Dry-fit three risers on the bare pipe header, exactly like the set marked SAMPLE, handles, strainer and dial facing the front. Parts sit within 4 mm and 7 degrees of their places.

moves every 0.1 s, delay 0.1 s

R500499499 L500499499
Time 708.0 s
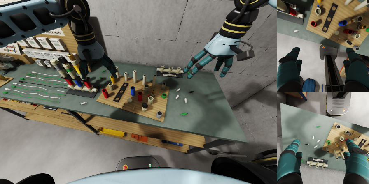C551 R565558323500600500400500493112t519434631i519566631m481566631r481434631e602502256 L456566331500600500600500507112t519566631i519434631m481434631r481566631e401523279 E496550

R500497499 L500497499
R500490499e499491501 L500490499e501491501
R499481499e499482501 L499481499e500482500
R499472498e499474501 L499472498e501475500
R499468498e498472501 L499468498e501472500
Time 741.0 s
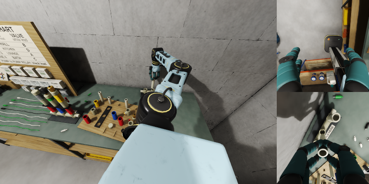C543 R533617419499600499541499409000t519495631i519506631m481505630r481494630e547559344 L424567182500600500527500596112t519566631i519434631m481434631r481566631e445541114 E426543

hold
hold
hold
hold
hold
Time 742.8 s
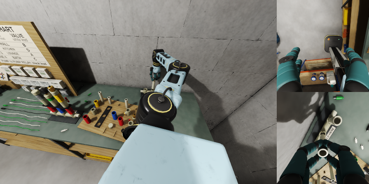C543 R535620420499600499541500409000t519495631i519506631m481505630r481494630e546559345 L424567182500600500527500596112t519566631i519434631m481434631r481566631e445541114 E426543

R500510499
R500510498e499507501
R501511499
R501513499
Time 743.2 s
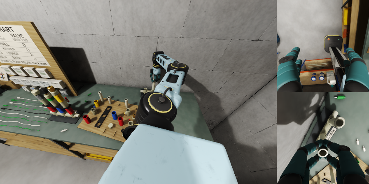C543 R536624421499600499541500409000t519495631i519506631m481505630r481494630e545560345 L424567182500600500527500596112t519566631i519434631m481434631r481566631e445541114 E426543

R500514499
R500510499
hold
hold
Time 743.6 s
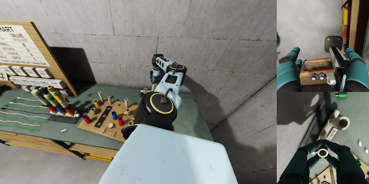C543 R536629421499600499541500409000t519495631i519506631m481505630r481494630e544562346 L424567182500600500527500596112t519566631i519434631m481434631r481566631e445541114 E426543

hold
hold
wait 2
Rt500506496i500489494m500492495r500509495
Rt500496499i500501498m500503499r500498499
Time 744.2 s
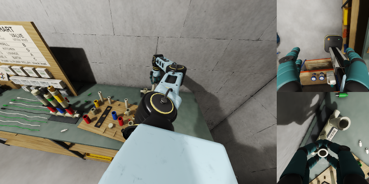C543 R536629421499600499541500409000t519495631i519506631m481505630r481494630e544562346 L424567182500600500527500596112t519566631i519434631m481434631r481566631e445541114 E426543

Rt500489501i500509500m500510501r500490501
Rt500489501i500510500m500510501r500490501
hold
hold
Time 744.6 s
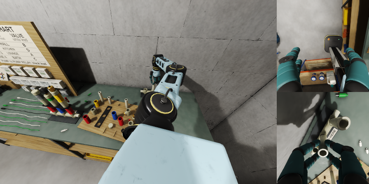C543 R536629421499600499541500409012t519485631i519513631m481514631r481486631e544562346 L424567182500600500527500596112t519566631i519434631m481434631r481566631e445541114 E426543

Rt500499500r500498500
hold
hold
R500484498
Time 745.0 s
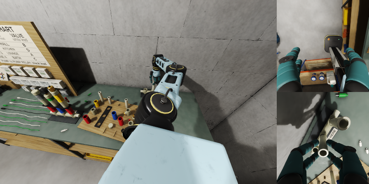C543 R536629421499600499541500409017t519483631i519516631m481516631r481484631e544562346 L424567182500600500527500596112t519566631i519434631m481434631r481566631e445541114 E426543

R498469498t500494500i500506500m500506500r500494500
R485459495500499501500i500507500m500507500r500493500
R468461491501498501500
R450474487501497501500r500497500
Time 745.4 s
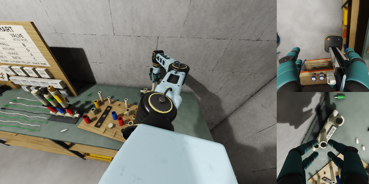C543 R533620420498600500541500409027t519478631i519521631m481521631r481479631e546560345 L424567182500600500527500596112t519566631i519434631m481434631r481566631e445541114 E426543

R438488484501497501500e500501499
R431498482501496501500e493502505
R429502482501496501500e489502506
R429503482501496501500e483499510
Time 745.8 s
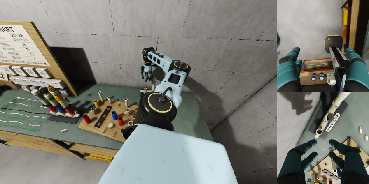C543 R513615416498600501544502410030t519477631i519523631m481523631r481477631e546559345 L424567182500600500527500596112t519566631i519434631m481434631r481566631e445541114 E426543

R429503482501496501500e479498511
R429504481501496502500
R429504481501496502500
R430504481501496502500
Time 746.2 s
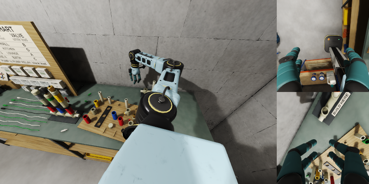C543 R489617410497600503548504413030t519477631i519523631m481523631r481477631e540558348 L424567182500600500527500596112t519566631i519434631m481434631r481566631e445541114 E426543

R430503482502496501500
R430503482502496501500
R430503482502496501500
R430503482501496502500
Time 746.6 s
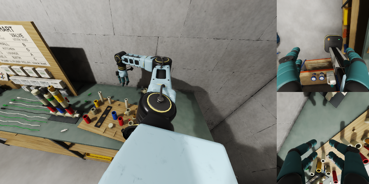C543 R465618404496600504552505415030t519477631i519523631m481523631r481477631e528556353 L424567182500600500527500596112t519566631i519434631m481434631r481566631e445541114 E426543

R431504482501497502500
R431503482502497502500e445495503
R431504482502496501500e442495498 Le501498500
R431504482502496501500e438496493
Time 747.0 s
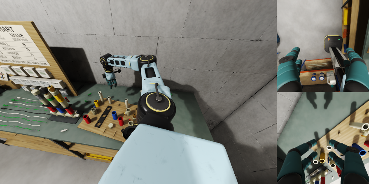C543 R442620399495600505556507417030t519477631i519523631m481523631r481477631e511555355 L424567182500600500527500596112t519566631i519434631m481434631r481566631e445541114 E426543

R433505483502496501500
R446512486
R462519490502498501500
R480517494
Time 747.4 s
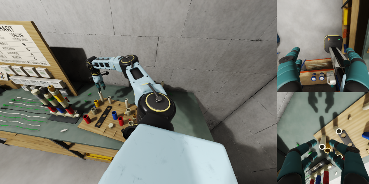C543 R421623394495600506559508420030t519477631i519523631m481523631r481477631e491554352 L424567182500600500527500596112t519566631i519434631m481434631r481566631e446540114 E426543

hold
hold
hold
hold
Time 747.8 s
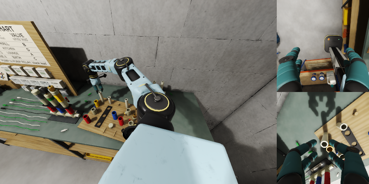C543 R417627393494600507559510420030t519477631i519523631m481523631r481477631e485556350 L424567182500600500527500596112t519566631i519434631m481434631r481566631e446540114 E426543

hold
hold
hold
R502499499
R503498499
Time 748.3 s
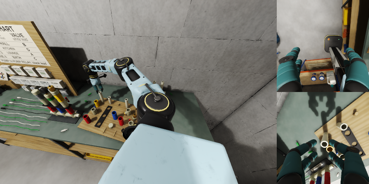C543 R417627393494600508559510420030t519477631i519523631m481523631r481477631e485556350 L424567182500600500527500596112t519566631i519434631m481434631r481566631e446540114 E426543

hold
hold
hold
hold
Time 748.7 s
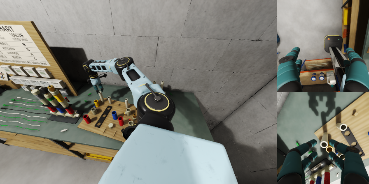C543 R417626393494600508559510420030t519477631i519523631m481523631r481477631e486556350 L424567182500600500527500596112t519566631i519434631m481434631r481566631e446540114 E426543

R501506499t500506500i500496500m500495500r500505500
R501513498500500501500
R501519498i500496500m500495500r500505500
R502520498i500499500m500498500r500502500
R501519499t500505498i500494498m500493498r500507498
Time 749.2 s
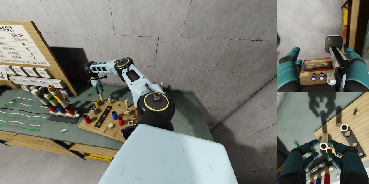C543 R417630393493599507559510420021t519483631i519520631m481519631r481481631e485558350 L424567182500600500527500596112t519566631i519434631m481434631r481566631e446540114 E426543

R501517498t500500499i500498500m500499500r500501500
R501511498t500499500
hold
hold
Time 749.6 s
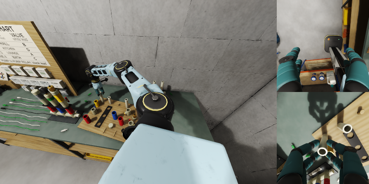C543 R418636393493599507559510420017t519484630i519517630m481516631r481484631e484560349 L424567182500600500527500596112t519566631i519434631m481434631r481566631e446540114 E426543

Rt500504500i500496500m500496500r500504500
hold
Rt500505500i500496500m500495500r500505500
Rt500504500i500496500m500496500r500505500
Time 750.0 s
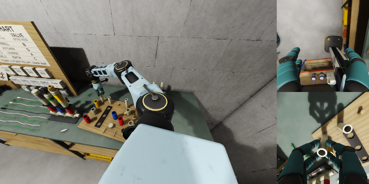C543 R418637393493599507559510420012t519487631i519514631m481514631r481486631e484560349 L424567182500600500527500596112t519566631i519434631m481434631r481566631e446540114 E426543

Rt500504500i500496500m500496500r500504500
Rt500505500i500496500m500495500r500505500
Rt500504500i500496500r500505500
Rt500504500i500496500m500495500r500505500
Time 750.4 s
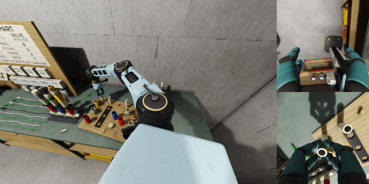C543 R418636393493599507559510420002t519492631i519510631m481509631r481491631e484560349 L424567182500600500527500596112t519566631i519434631m481434631r481566631e446540114 E426543

R501497500t500503500i500496500m500496500
R501486500i500496500
R501473499t500502499i500497499m500496498r500504498
R501459499t500507497i500490496m500489495r500511495
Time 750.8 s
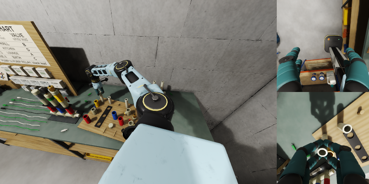C543 R418634393493599507559510420000t519494631i519508631m481507632r481493632e485560350 L424567182500600500527500596112t519566631i519434631m481434631r481566631e446540114 E426543

R501453498t500511495i500485492m500484492r500517492
R501452499i500484491m500483491r500518491
R501457499t500510495i500484492
R501470499
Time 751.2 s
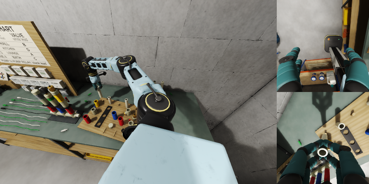C543 R417619393493599508559511420000t519496631i519507631m481506631r481495631e488554351 L424567182500600500527500596112t519566631i519434631m481434631r481566631e446540114 E426543

hold
hold
hold
hold
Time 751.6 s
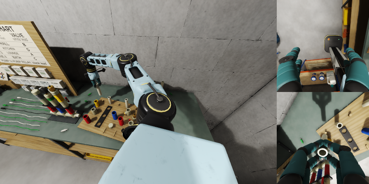C543 R418614393493599508559510420000t519496631i519507631m481506631r481495631e488552351 L424567182500600500527500596112t519566631i519434631m481434631r481566631e446540114 E426543

B500500501
B498499502
B496499504
B494498506
B493498507
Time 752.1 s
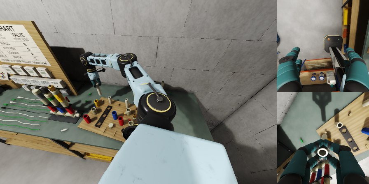C543 R418614393493599507559510420000t519496631i519507631m481506631r481495631e489552351 L424567182500600500527500596112t519566631i519434631m481434631r481566631e447540114 E426543

B492497508
B491497509
B490497510
B490497509
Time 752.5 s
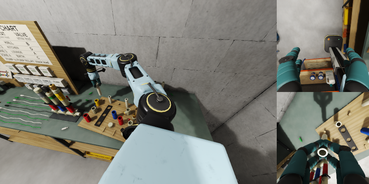C543 R418614393493599507559510420000t519496631i519507631m481506631r481495631e488552351 L424567182500600500527500596112t519566631i519434631m481434631r481566631e446540114 E426543

B491497509
B492497508
B493498507
B495498505
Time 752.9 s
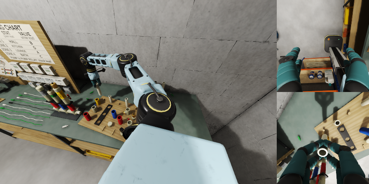C543 R417614393493599507559510420000t519496631i519507631m481506631r481495631e488552351 L424567182500600500527500596112t519566631i519434631m481434631r481566631e446540114 E426543

hold
B499499501
hold
hold
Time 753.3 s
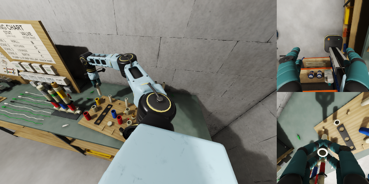C543 R417614393493599507559510420000t519496631i519507631m481506631r481495631e488552351 L424567182500600500527500596112t519566631i519434631m481434631r481566631e446540114 E426543

hold
hold
hold
hold
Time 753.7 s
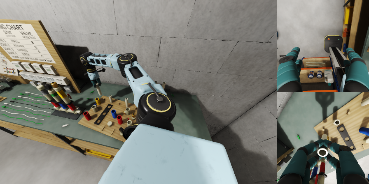C543 R418614393493599507559510420000t519496631i519507631m481506631r481495631e488552351 L424567182500600500527500596112t519566631i519434631m481434631r481566631e446540114 E426543

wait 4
Rt500509495i500485492m500485491r500516491
Ri500486492r500515491
Rt500508495
Ri500487492m500486492r500514492
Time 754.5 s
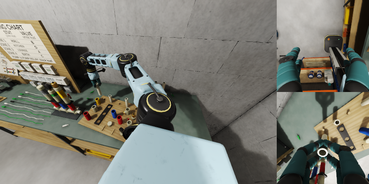C543 R418614393493599507559510420000t519496630i519507631m481506631r481495631e488552351 L424567182500600500527500596112t519566631i519434631m481434631r481566631e446540114 E426543

Rt500507496
Ri500488493m500487492r500513492
Rt500506496
Ri500489493m500488492r500512492
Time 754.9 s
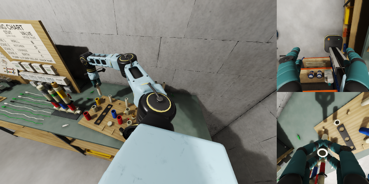C543 R418614393493599507559510420000t519496630i519507630m481506630r481495630e488552351 L424567182500600500527500596112t519566631i519434631m481434631r481566631e446540114 E426543

R504497500t500507496i500488494m500487493r500513493
R513491502i500488494m500486493
R526486506t500508497i500487494r500514493
R544487510t500499502i500501502m500501502r500499502
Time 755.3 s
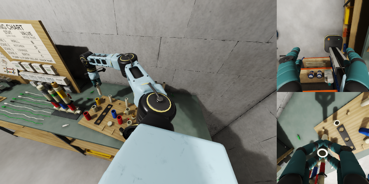C543 R419613393493599508559510420000t519495629i519507629m481506629r481495629e490552352 L424567182500600500527500596112t519566631i519434631m481434631r481566631e446540114 E426543

R558493514m500500502r500500502
R567498516499501500500i500499501m500499501
R569500517t499499500i500500499m500500499r500501500
R569500517t499505498i500493497m500493496r500508496
